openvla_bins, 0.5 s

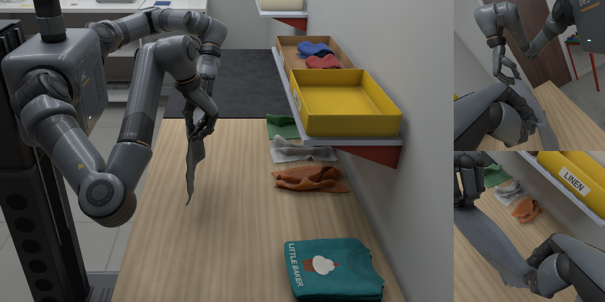R -89 -51 1055, -37 80 48, 91 21 36, 0, tips 16 46 121, 24 56 124, 6 56 124, -13 51 121. L -91 -154 1234, -18 92 35, -3 -36 93, 0, tips 15 -45 121, 24 -54 124, 6 -54 125, -13 -49 121. Base. Camera 782, 0 -86 -51

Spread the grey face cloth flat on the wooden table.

128 128 128 128 128 128 0 128 128 128 128 128 128 128 128 128 128 128 128 128 128 128 128 128 128 0 128 128 128 128 128 128 128 128 128 128 128 128 128 128 128
